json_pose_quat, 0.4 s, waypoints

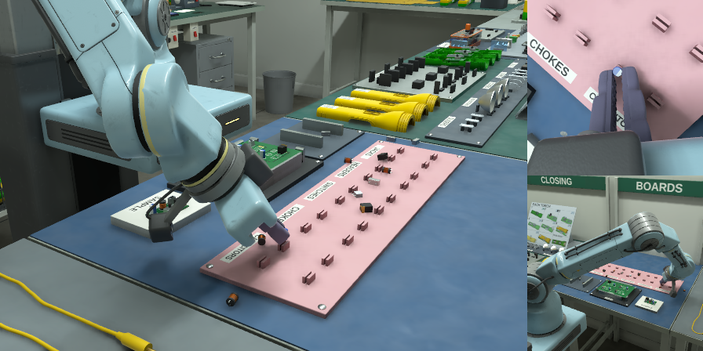R 549 -294 28, 39 53 -75, 76 -65 -7, 6. Base. Camera 839 -766 319, -50 78 -38, 84 54 0
{"arm": {"position": [0.549, -0.294, 0.028], "rotation": [0.175, -0.856, -0.379, -0.304], "gripper": 0.006}, "base": [0.000, 0.000, 0.000]}

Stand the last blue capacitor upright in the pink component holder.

{"arm": {"position": [0.549, -0.294, 0.025], "gripper": 0.000}}
